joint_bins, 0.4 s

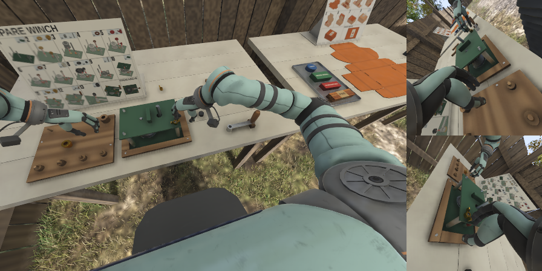R joints 55 49 -44 127 80 -81 40, 427 -52 108, 11 5 -99, 50 86 10, 32, tips 12 17 104, 19 63 106, 5 61 106. L joints 43 73 -33 101 127 -79 -24, 472 277 86, 0 0 -100, -27 96 0, 26, tips 13 -20 105, 20 -59 106, 5 -59 106. Torso joints 242. Base. Camera 130 -19 500, 47 -17 -87, -28 -96 4

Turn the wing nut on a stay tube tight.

138 130 130 126 138 125 131 81 128 128 128 128 127 128 128 128 128 128 127 128 127 128 128 127 82 128 128 128 128 128 128 128 128 128 128 128 128 128
